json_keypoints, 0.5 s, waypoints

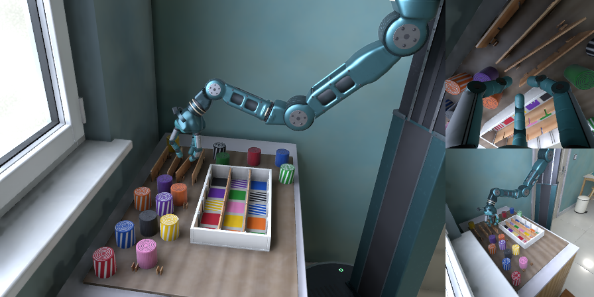R 597 -261 117, 9 -2 -100, -99 15 -9, 32, tips 0 -24 152, 21 12 153, -21 12 152. Base. Camera 817 807 707, -27 -84 -46, -96 29 3
{"arm": {"points": [586.2, -259.3, 236.5, 622.5, -265.0, 119.3, 571.2, -257.4, 114.6], "thumb": [0.0, -24.2, 152.3], "index": [20.9, 12.0, 152.6], "middle": [-21.3, 12.3, 152.4]}, "base": [0.0, 0.0, 0.000]}

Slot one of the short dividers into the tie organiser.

{"arm": {"points": [604.1, -343.0, 226.1, 641.3, -360.1, 110.4, 594.7, -338.1, 103.8], "thumb": [0.0, -24.9, 152.4], "index": [21.2, 12.0, 152.1], "middle": [-21.6, 12.5, 152.5]}, "base": [-0.2, 0.0, -0.001]}
